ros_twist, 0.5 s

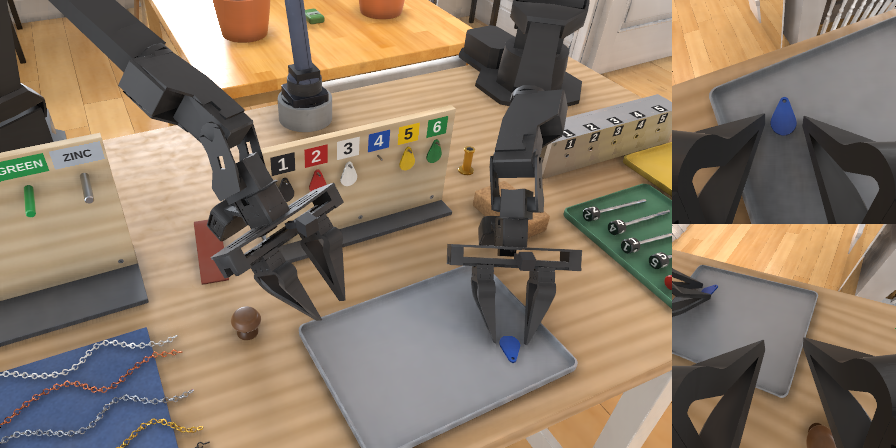R 517 -185 96, 58 27 -77, 40 -92 -2, 35. L 585 24 15, 59 -31 -75, -48 -88 -2, 34. Camera 906 -350 558, -70 32 -64, 41 91 1

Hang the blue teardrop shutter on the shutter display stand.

right_twist: {linear: {x: 0.000, y: 0.000, z: 0.001}, angular: {x: 0.00, y: 0.00, z: 0.00}}
right_gripper: {position: 0.035}
left_twist: {linear: {x: 0.003, y: -0.001, z: 0.000}, angular: {x: -0.03, y: 0.00, z: 0.01}}
left_gripper: {position: 0.033}
